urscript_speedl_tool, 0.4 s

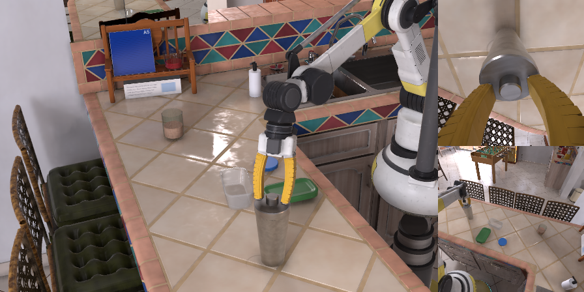R 93 806 1168, -12 94 -31, 94 1 -35, 48. Camera 1001, -2 48 87, 100 5 0

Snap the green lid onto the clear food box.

speedl(in_tool([0.090, 0.002, -0.101, 0.06, 0.01, 0.22]), a=5)
rq_move(51)
